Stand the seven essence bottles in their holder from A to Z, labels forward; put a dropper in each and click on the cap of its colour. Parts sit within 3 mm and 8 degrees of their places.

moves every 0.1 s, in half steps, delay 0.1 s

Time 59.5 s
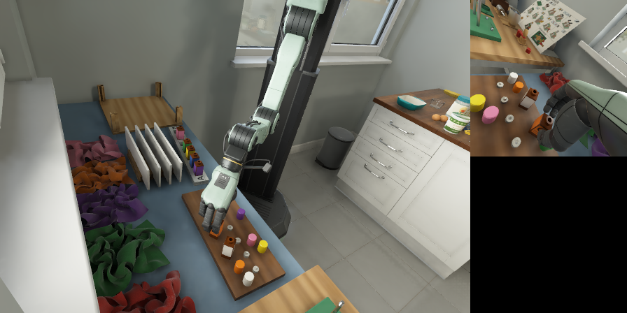C536 R514657381499600497458497409037t520528648i530585650m508584650r487549580e553622490

R500510500t500503500i500496500m500495500
Rt500503500i500496500m500495500
R501502502t500503500i500496500m500495500
Rt499500500i500496500m500499500
Rt500499500i500496500
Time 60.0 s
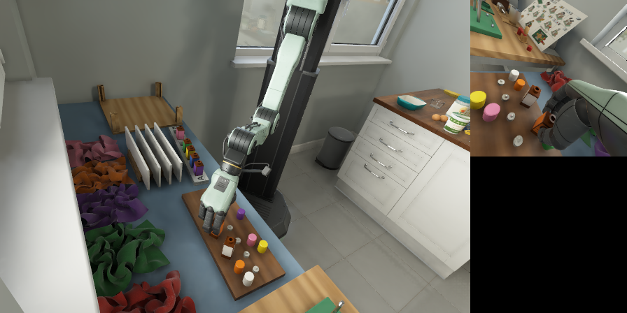C536 R514659381499600497458497409028t520531649i530579650m508577650r487549580e553623490

Rt500504499i500499500m500497499r500500499
R500496500t501512498i500498499m499494498r500500497
R498478501t502520495i499495498m499491497r500500496
R498452504t502520495i499493498m499491497
R493424517500504500500i499491498m500489496r500500497
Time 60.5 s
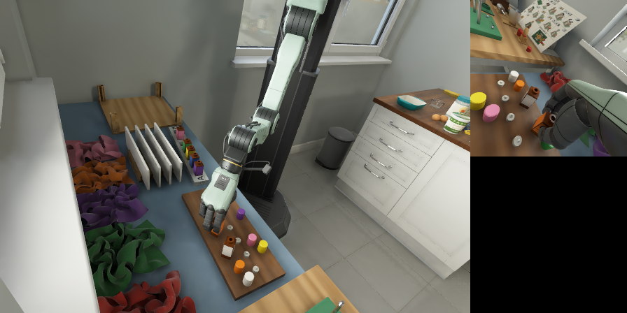C536 R514656381499600497458497409025t520533648i530578650m508577650r487549577e553623490

R483410539500508500500r500500497
R472418571500512500500t501518495r500500497
R461438598502516499500m499490496r500500497
R454464615502518499500r500501497
R452484622502518499500
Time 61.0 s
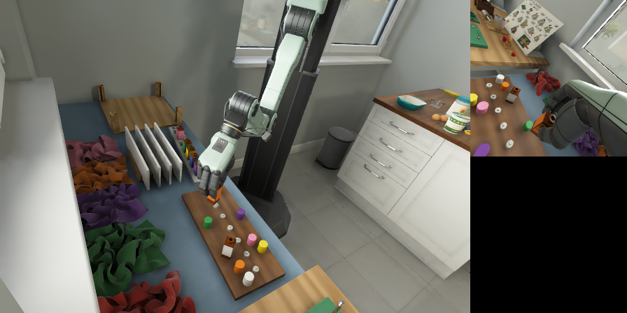C536 R507636399498600496449496414025t520533648i531577650m508576650r487549572e551624494

R451496625503520500500r500501497
R452500622504520499500
R453502624503520498500
R451502625502520499500r500501498
R449500626503522500500
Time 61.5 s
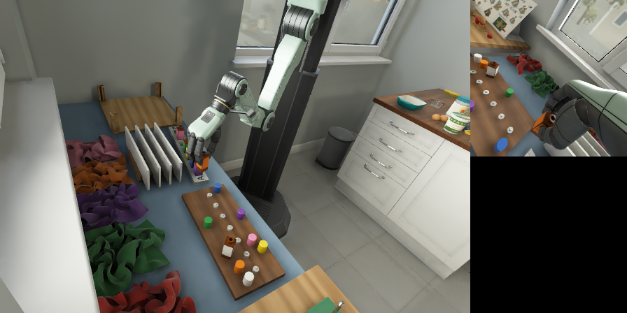C536 R495634433498600496434496425025t520533648i531577650m508576650r487550569e552632513

R451500625504522499500
R453502624503520500500
R451502625503520500500
R451504625503520500500
R452510622503520500500
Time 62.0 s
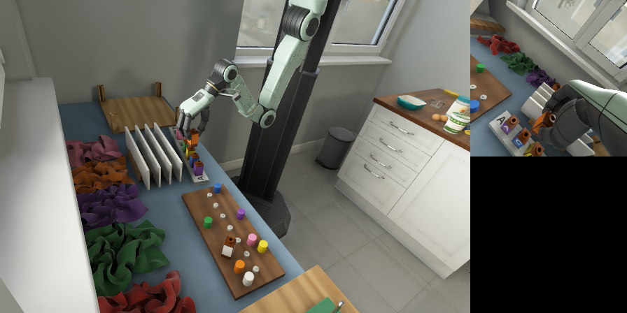C536 R482634467498600497421496439025t520533648i531577650m508576650r487551567e556636527

R453526621503520500500
R455542613502520499500
R466566587502516499500
R477580561503510500500
R489574532504506502500
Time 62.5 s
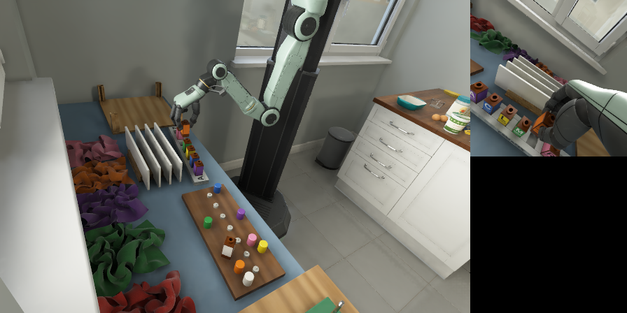C536 R471646495498600497412497452025t520533648i531577650m508576650r487551567e563637537

R496554512
R500534503
R500516500
R501506502500500500500
R500502500
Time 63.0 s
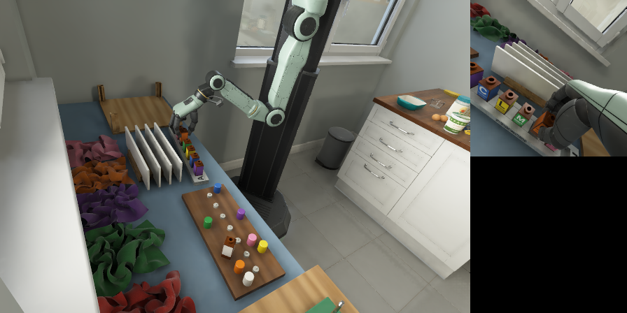C536 R470656498498600498411497454025t520533648i531577650m508576650r487551567e570638539

hold
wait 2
R501502502
R502506503498498501500
R501510502
R500510500
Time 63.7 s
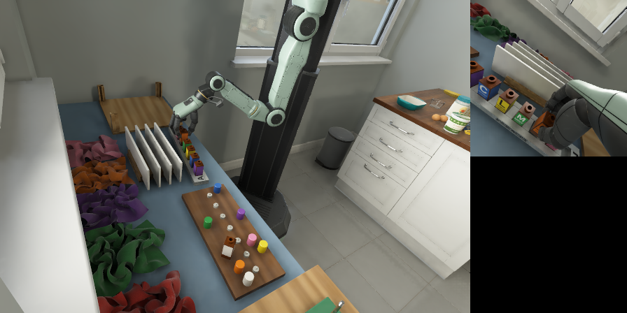C536 R470657499497600498412497453025t520533648i531577650m508576650r487551567e571638540

R500510500
R500512500
R501512502
R501510502
R500510500
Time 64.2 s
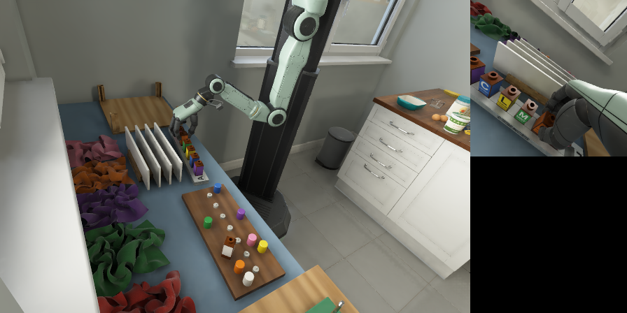C536 R470660499497600498412496453025t520533648i531577650m508576650r487551567e572638540

R500512500
R500510500
R500500500
hold
hold
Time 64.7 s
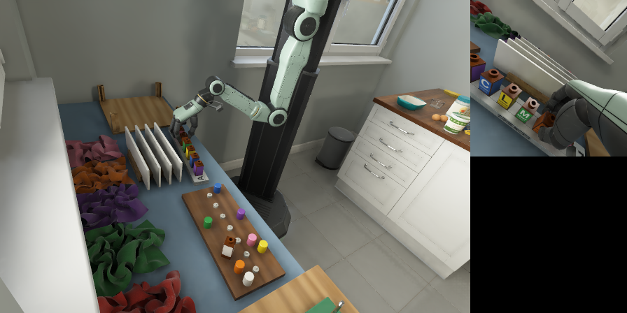C536 R470662499497600497412496453025t520533648i531577650m508576650r487551567e573638540

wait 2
R500500500
Rt500513497i499494498m500493498r500501500
R500502500t500504499i500498499m500498499r500501500
Rt500499500i500501500m500501500r500499500
Rr500499500
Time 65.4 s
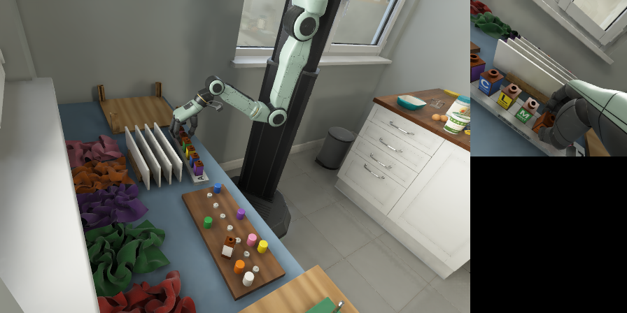C536 R470662499497600497412496453026t520532648i531578650m508577650r487552567e573638540

R500500500t500499500i500501500m500501500
R500498500i500501500m500501500
R500496500t500497500i500504500m500503500
R500492500t500493500i500507500m500509500r500499504
R500484500t500491500i500509500m500510500r500499506
R500470500t500495500r500500508
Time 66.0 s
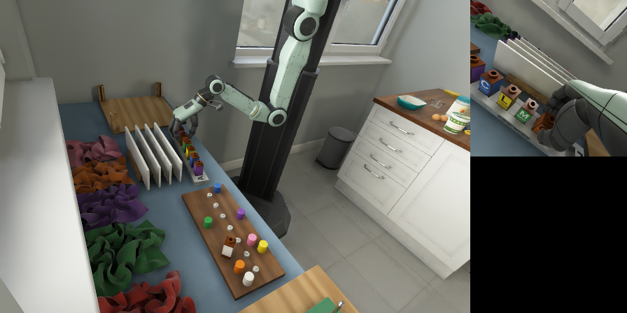C536 R470661499497600498412496453039t520526649i531584650m508584650r487550569e572638540

R503456493500502500500r500499507
R514444468499506498500r500499506
R525442438496510498500
R533458418495514496500
R539472406495516496500r500500501
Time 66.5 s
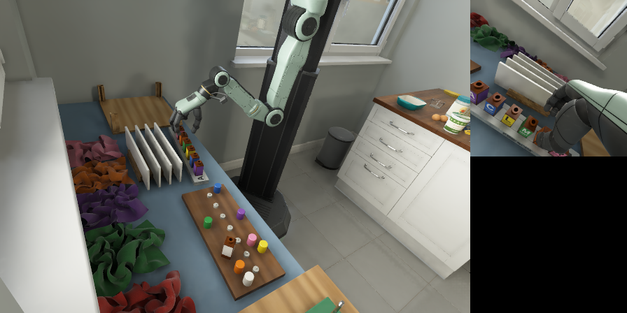C536 R474648489497600496409496459047t520523649i531589650m508589650r487549579e568638538

R541482402495516496500
R540488401493516497500
R541494398493516497500
R546498395493516497500
R546498392492516499500
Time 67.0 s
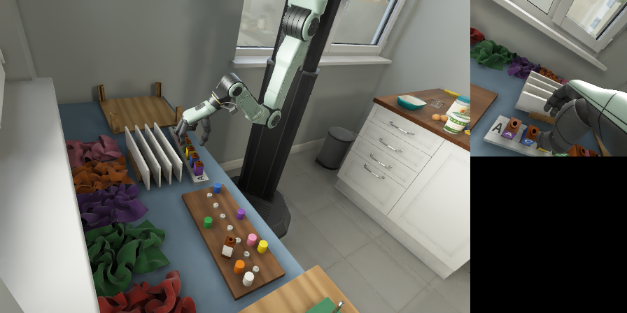C536 R485644462499600491403497474047t520523649i531589650m508589650r487549580e563637531

R548498388490518497500
R549500385490518497500
R549500385492518499500
R548500388492518499500
R548498388492518499500
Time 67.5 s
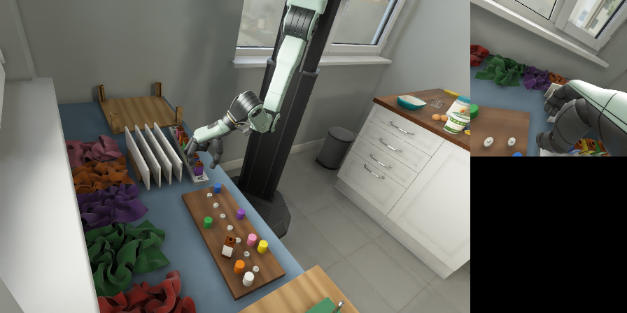C536 R498644430498599484400496492047t520523649i531589650m508589650r487549580e560634515

R550500387492520499500
R549500385492520499500
R549500385493518500500
R550500387493518500500
R549500392491516501500
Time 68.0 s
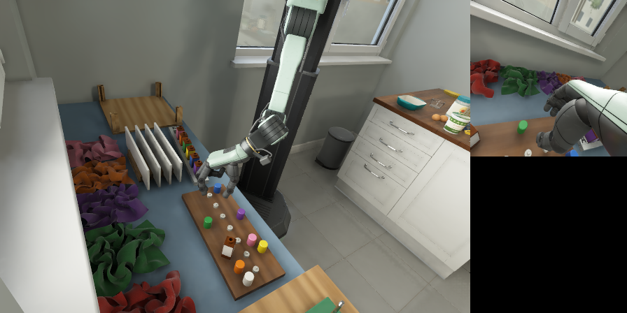C536 R511644398494598479401497511047t520523649i531589650m508589650r487549580e561625491

R541502402491516501500
R538502412493514500500
R534504420493512500500
R530506428493512500500
R524510444494510499500
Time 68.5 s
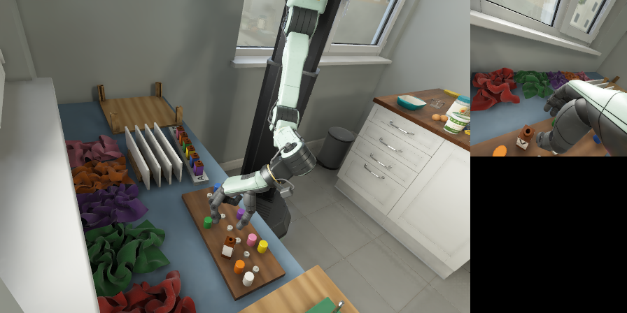C536 R522645372490596474404497526047t520523649i531589650m508589650r487549580e566609469

R515514465
R507516485
hold
hold
R498500501500500500500
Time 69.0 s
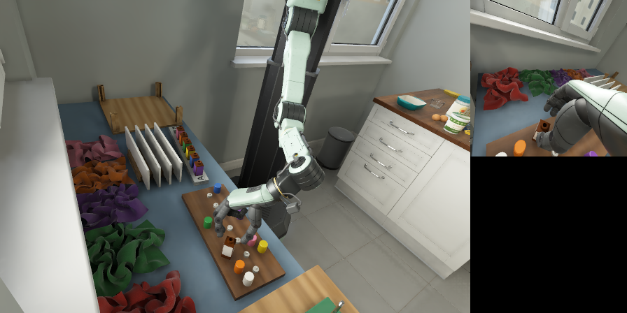C536 R525648365489595472404497529047t520523649i531589650m508589650r487549580e567601462

hold
hold
R498516501500502500500t500503500i500497500m500496500
R497532500t500505500i500495500m500494500
R499540498500502500500
R500540500t500504500i500495500m500494500
